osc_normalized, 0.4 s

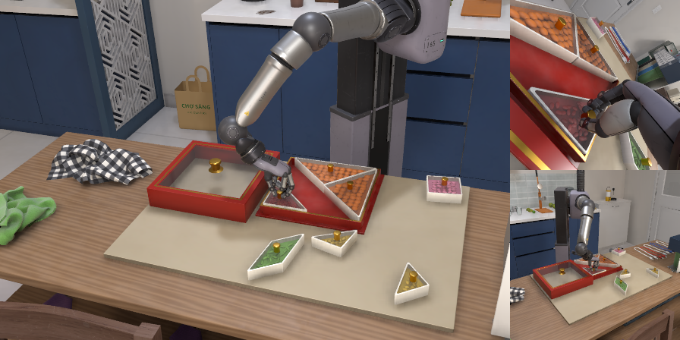R 146 -575 60, 6 3 -100, 77 63 6, 7, tips 12 27 105, 20 45 106, 5 48 105, -8 36 47. Base. Camera 1122 -1307 852, -71 48 -51, 59 81 -6

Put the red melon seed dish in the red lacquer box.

[0.007, -0.006, 0.087, 0.008, -0.005, -0.021, 0.56, -0.005, -0.067, 0.005, 0.003, 0.062, 0.004, 0.002, 0.053, 0.003, 0.000, -0.003, 0.007, 0.000, 0.000, 0.000]
